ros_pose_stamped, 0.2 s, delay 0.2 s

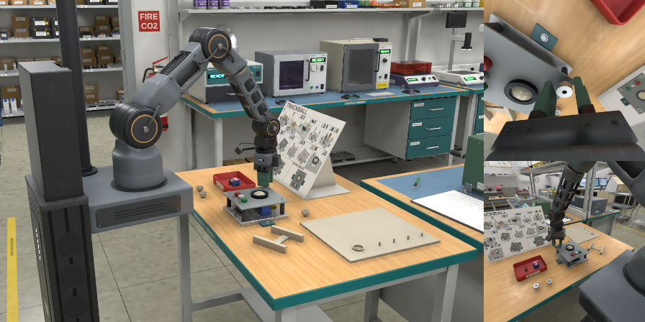R 508 48 86, 0 0 -100, 75 66 0, 32. Base. Camera -352 -1328 666, 47 83 -30, 87 -49 0
pose: {position: {x: 0.5078, y: 0.0482, z: 0.0859}, orientation: {x: 0.414, y: 0.910, z: 0.000, w: 0.001}}
gripper: {position: 0.0321}
base: {forward: 0.0000, left: 0.0000, turn_left: 0.000}

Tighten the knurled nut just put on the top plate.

pose: {position: {x: 0.5078, y: 0.0484, z: 0.0854}, orientation: {x: -0.028, y: 1.000, z: 0.000, w: 0.002}}
